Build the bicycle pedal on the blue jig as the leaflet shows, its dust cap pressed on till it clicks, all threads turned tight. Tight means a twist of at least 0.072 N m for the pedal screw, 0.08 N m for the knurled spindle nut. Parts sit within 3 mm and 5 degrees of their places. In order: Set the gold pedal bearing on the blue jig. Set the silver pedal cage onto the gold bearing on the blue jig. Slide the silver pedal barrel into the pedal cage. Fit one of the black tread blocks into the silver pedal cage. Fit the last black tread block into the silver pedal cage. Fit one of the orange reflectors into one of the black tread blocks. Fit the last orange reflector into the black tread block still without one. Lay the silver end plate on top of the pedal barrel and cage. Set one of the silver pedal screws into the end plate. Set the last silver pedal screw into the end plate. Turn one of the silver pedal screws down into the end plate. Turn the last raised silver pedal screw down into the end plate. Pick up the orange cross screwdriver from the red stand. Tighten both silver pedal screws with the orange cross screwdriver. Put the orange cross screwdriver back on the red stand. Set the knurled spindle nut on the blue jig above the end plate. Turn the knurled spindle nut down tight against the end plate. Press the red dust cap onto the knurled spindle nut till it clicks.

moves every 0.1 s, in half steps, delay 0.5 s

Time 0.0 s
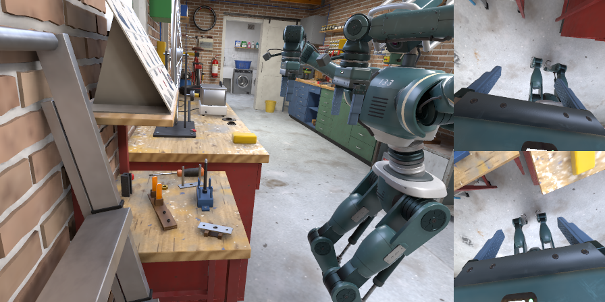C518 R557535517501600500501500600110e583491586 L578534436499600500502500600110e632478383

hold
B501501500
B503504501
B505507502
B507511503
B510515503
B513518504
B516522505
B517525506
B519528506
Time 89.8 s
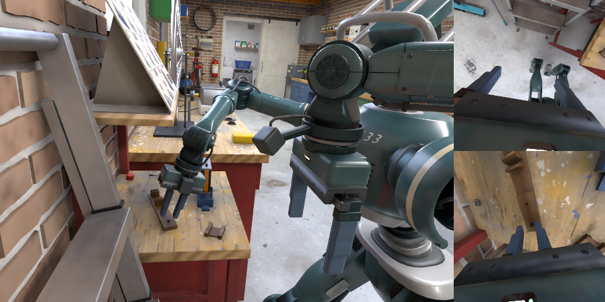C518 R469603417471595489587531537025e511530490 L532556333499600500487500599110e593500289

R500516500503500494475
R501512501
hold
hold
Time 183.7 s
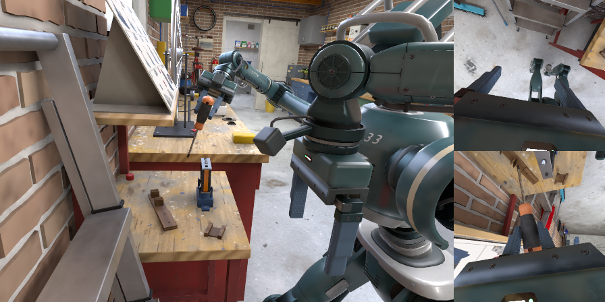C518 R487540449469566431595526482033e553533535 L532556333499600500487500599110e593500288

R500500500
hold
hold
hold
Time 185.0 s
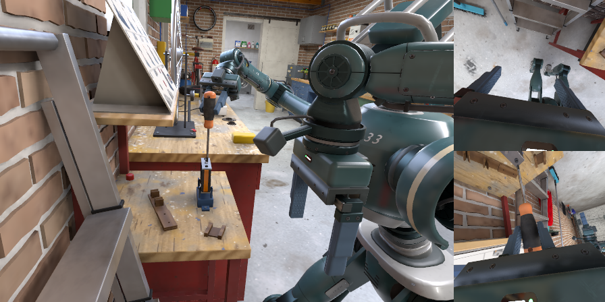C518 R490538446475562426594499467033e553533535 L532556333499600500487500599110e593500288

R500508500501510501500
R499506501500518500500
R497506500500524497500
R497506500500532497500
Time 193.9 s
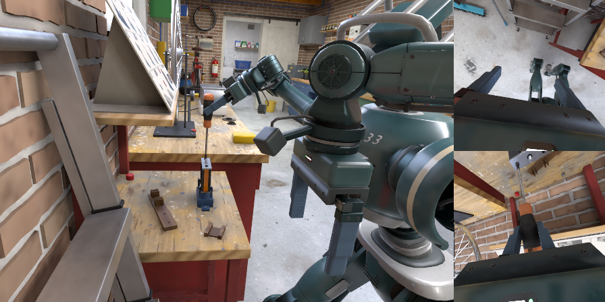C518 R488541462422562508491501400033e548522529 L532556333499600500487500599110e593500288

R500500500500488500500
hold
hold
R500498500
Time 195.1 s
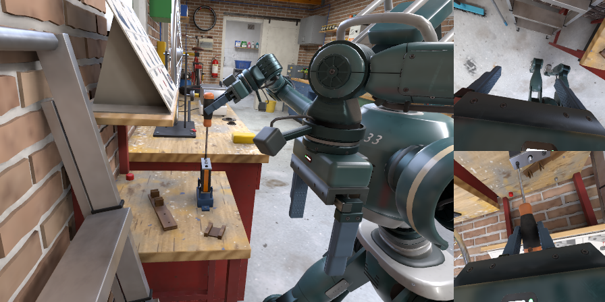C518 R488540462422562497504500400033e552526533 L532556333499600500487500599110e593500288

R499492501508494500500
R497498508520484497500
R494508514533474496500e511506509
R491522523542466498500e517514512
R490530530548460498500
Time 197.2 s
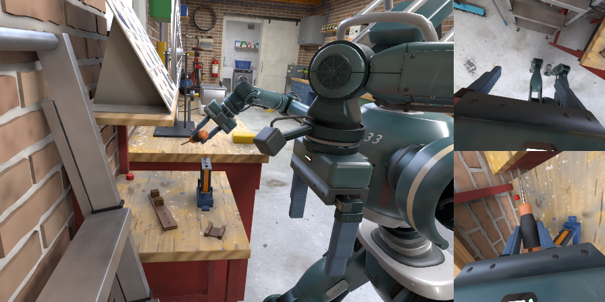C518 R480569482432573494572568513033e566544540 L532556333499600500487500599110e593500288

R490546530541448499500
R490548530541446499500
R488550528541444499500
R490550527538446499500
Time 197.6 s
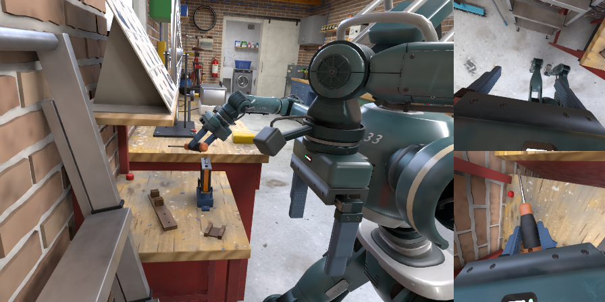C518 R478580488436576493559555559033e569546541 L532556333499600500487500599110e593500288

R491550523535448499500
R493548518531452500500
R494540511523466500500
R499526504514478500500
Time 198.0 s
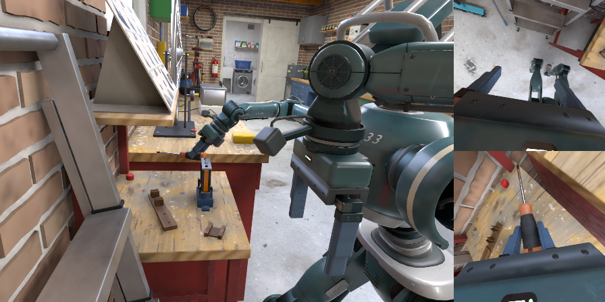C518 R475591495440579491528531591033e571547541 L532556333499600500487500599110e593500288

R501512501508490500500
R501504501
R500500500
hold
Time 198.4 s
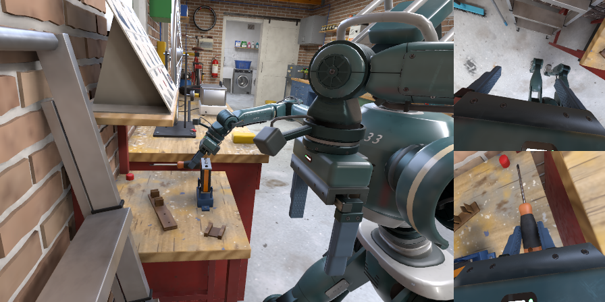C518 R473601500444582489491507599033e569547541 L532556333499600500487500599110e593500288

R500500500
R500504500
R500510500
R500512500
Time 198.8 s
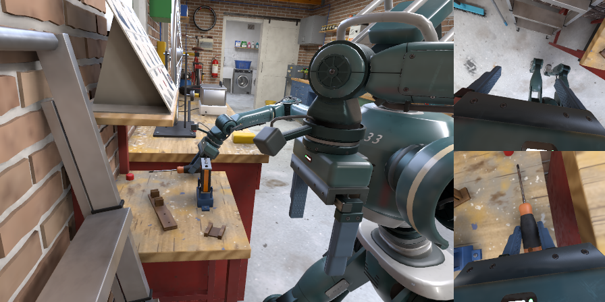C518 R473605500445583490481499598033e568547541 L532556333499600500487500599110e593500288

R500512500500500500522
R500508500
hold
hold
hold
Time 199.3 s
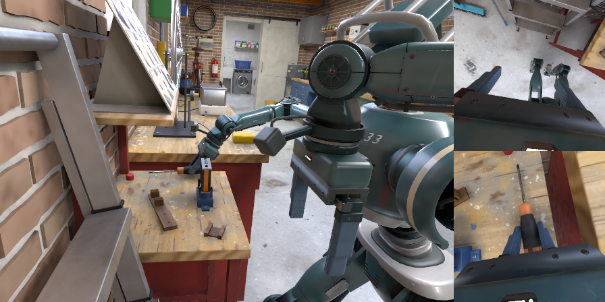C518 R473606500445583490481500598033e568547541 L532556333499600500487500599110e593500288

hold
hold
hold
R500486500
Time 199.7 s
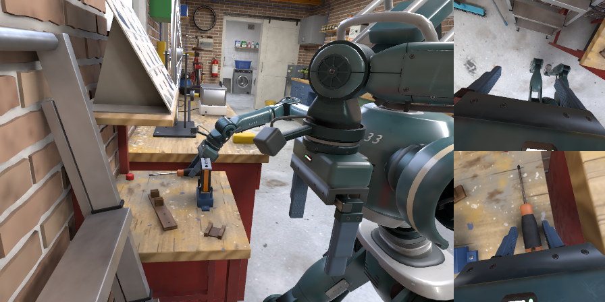C518 R473608500445583490481500598055e568547540 L532556333499600500487500599110e593500288

R500472500
R500460500
R500458500496502499500
R499466490485510496500
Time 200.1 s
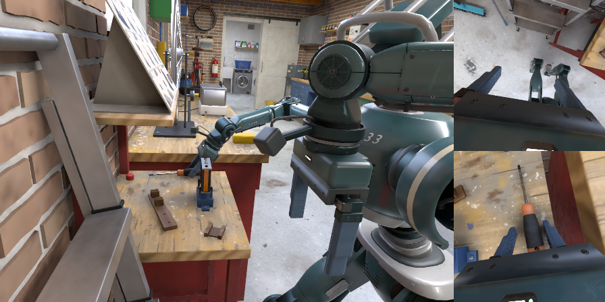C518 R473608500445583490481500598055e568547540 L532556333499600500487500599110e593500288

R495476477475522491500
R489474452463532485500
R483468428456540481479
R477468413454544478500
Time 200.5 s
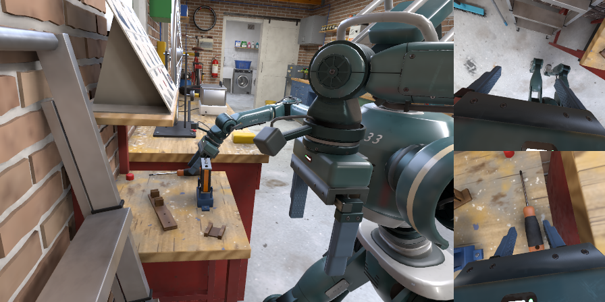C518 R473603500445583490481499598055e569547541 L532556333499600500487500599110e593500288

R474472408452546477500
R472480408454546475500e435472474
R469488410458546474500
R467494415459548473500
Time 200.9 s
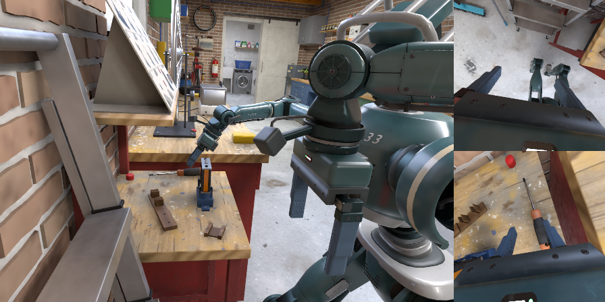C518 R472596495448584483496518598055e566546540 L532556333499600500487500599110e593500288

R466504416461550471500
R463512422464552471500
R460516427465554473500
R459520429468556473500
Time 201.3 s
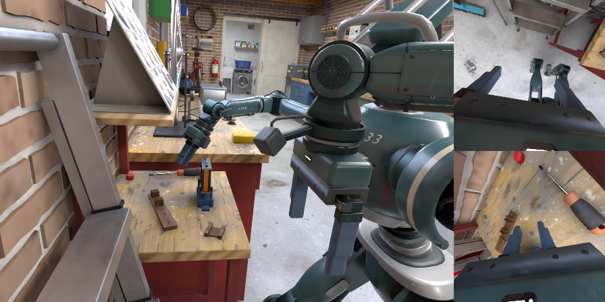C518 R466591476455584470533546582034e552541535 L532556333499600500487500599110e593500288

R457522433469556471500
R456524437473556473500e444496443
R456524440476558473500e447490437
R453522440478562474500
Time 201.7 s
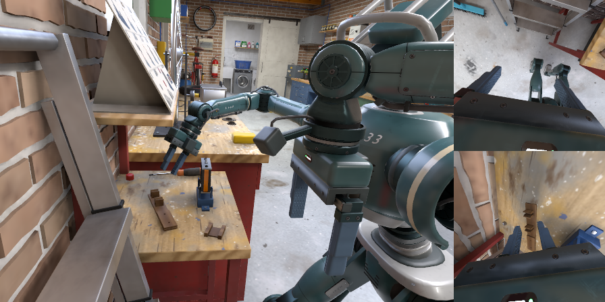C518 R459591458461584462569554548034e537537527 L532556333499600500487500599110e593500288

R453520443479562476500
R453516443481562477500
R455514446482564479500
R455512448485566481500
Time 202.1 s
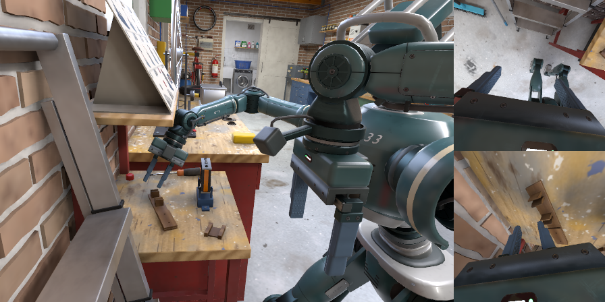C518 R450596444463584460591542503034e525537515 L532556333499600500487500599110e593500288

R457512453486566483500
R464512460486562486500
R474510470489556489500
R483508483493542493500
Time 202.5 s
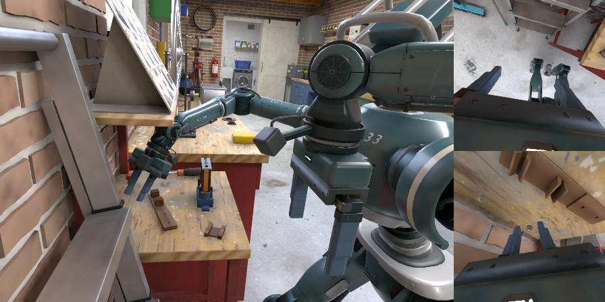C518 R439600431461585465587522457034e514537500 L532556333499600500487500599110e593500288

R492506491497526494500
R497504497499512499500
R500502500500504500500
hold
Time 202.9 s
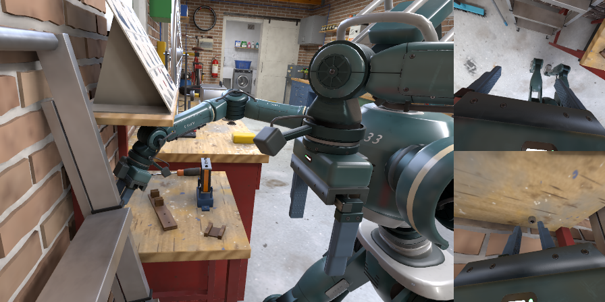C518 R430603421459587475559505419034e508537483 L532556333499600500487500599110e593500288

R500498500500500500500
R499500499
R500508500
R501518499
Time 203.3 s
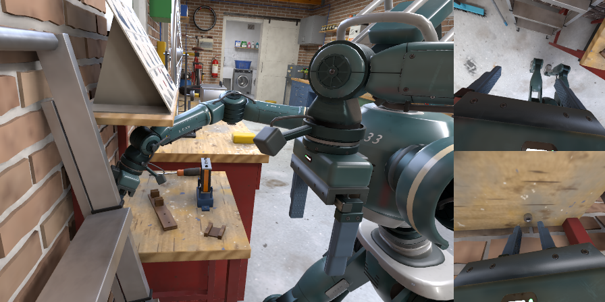C518 R428605418458589481540500408034e506538476 L532556333499600500487500599110e593500288

R500524500
R500522500
R500512500
hold
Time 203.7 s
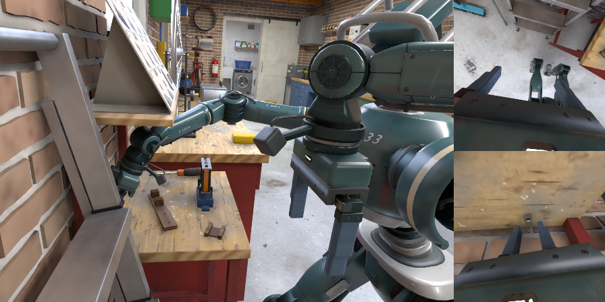C518 R428605418457589482539500408034e506538476 L532556333499600500487500599110e593500288

hold
R500500500499500499466
hold
hold
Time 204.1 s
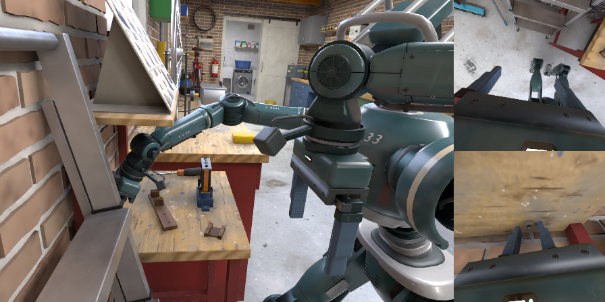C518 R428609418457589482540500408034e506540475 L532556333499600500487500599110e593500288

hold
hold
hold
hold
hold
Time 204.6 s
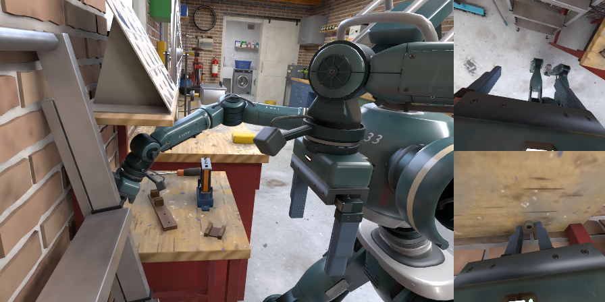C518 R428609418458589481540499408023e506540475 L532556333499600500487500599110e593500288

R504496501501498501500
R513490502504494504500
R534482506507488504500e509468530
R556480512510482504500e515456544
R579476518513478504500e520448553
R594474520514476503500
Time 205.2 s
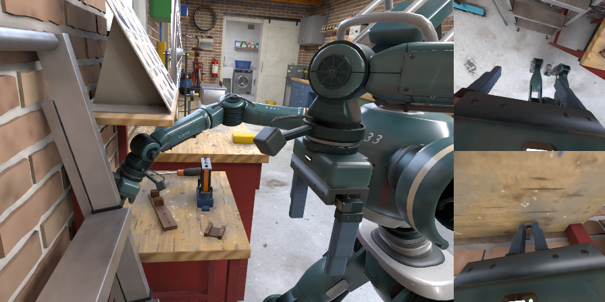C518 R428609418458589481540499408017e506540475 L532556333499600500487500599110e593500288

R602468521516476499500
R602466521514474497500
R600460523514470495500
R597456523514468492500
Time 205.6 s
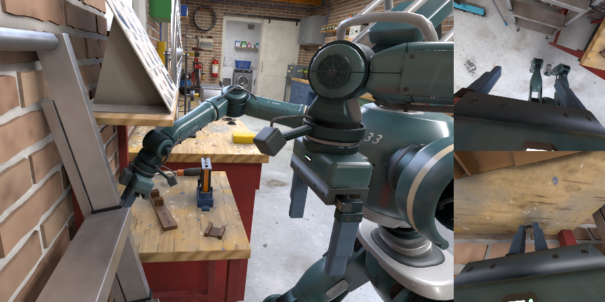C518 R437605420456588482549506413017e508534481 L532556333499600500487500599110e593500288

R593448524514464489500e539466546
R589440528514456486500e543470547
R576434532512448483500
R562432538507440479500
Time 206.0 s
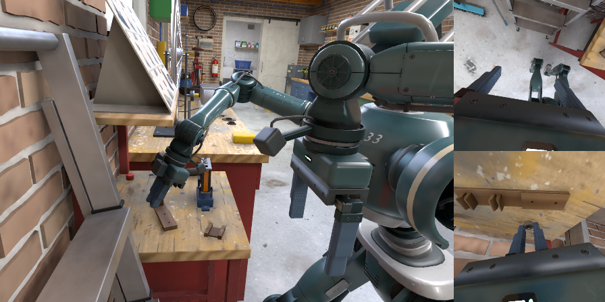C518 R459598425459590483564515425017e514524494 L532556333499600500487499599110e593500288

R543440544499436479500
R530448551492434480500
R522462560486434483500
R518472564482436487500
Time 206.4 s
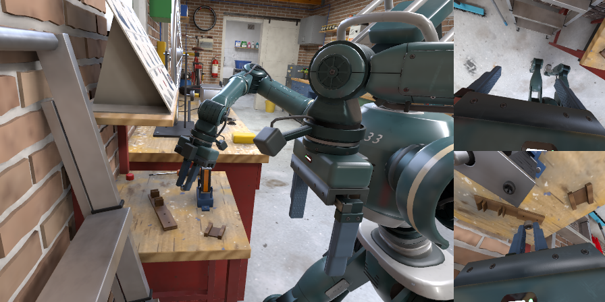C518 R478587430472594482584516449017e523517505 L532556333499600500487499599110e593500288

R515486561477442491500
R512496555477448494500e521530527
R507502535483464497500e511518514
R503502517489478500500e506506506
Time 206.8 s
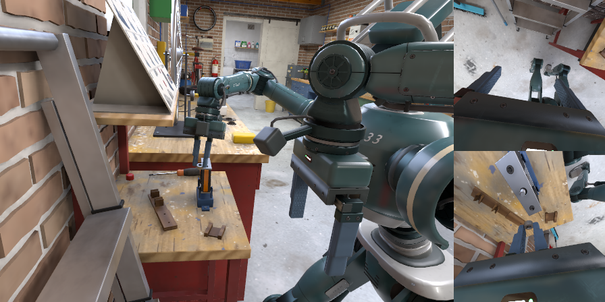C518 R487574440496596472600502493017e531520516 L532556333499600500487499599110e593500288

R501502504494488500500e501502501
hold
hold
hold
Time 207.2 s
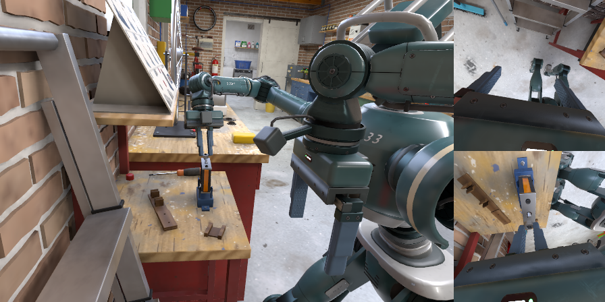C518 R490572452515590459594499533017e537528524 L532556333499600500487500599110e593500288

R500504500
R500508500501502499500
R501510499
R501512499
R500512500
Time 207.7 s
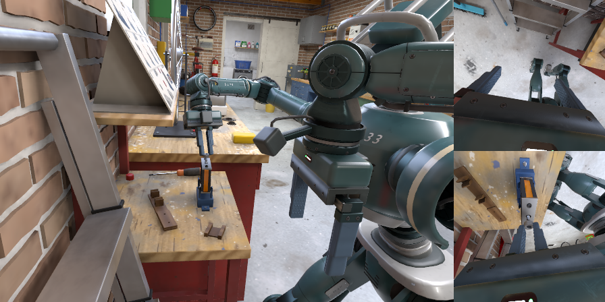C518 R490572454519588457592500540017e537529525 L532556333499600500487500599110e593500288

R499510501
hold
hold
R497502500500520500500
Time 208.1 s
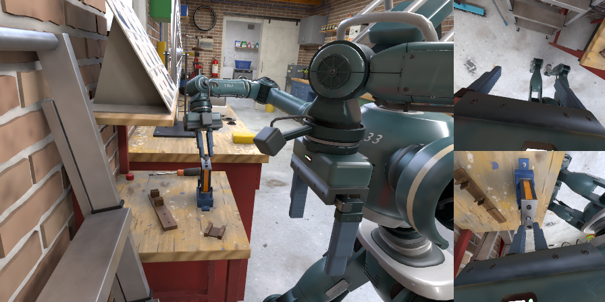C518 R491574453519588457592499539017e537529525 L532556333499600500487500599110e593500288

R497502500500546500500
R494502500500574500500
R494502500500592500500
R493502501500600500500
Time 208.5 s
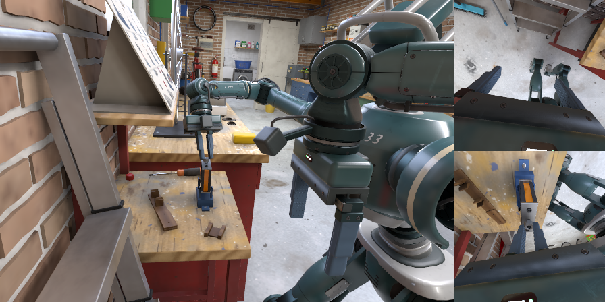C518 R491575453519588457592499539017e537530525 L532556333499600500487500599110e593500288

R494502503499600499500e534502517
R494500503499598499500
R494500503499596499500
R496500504499594499500e486474486
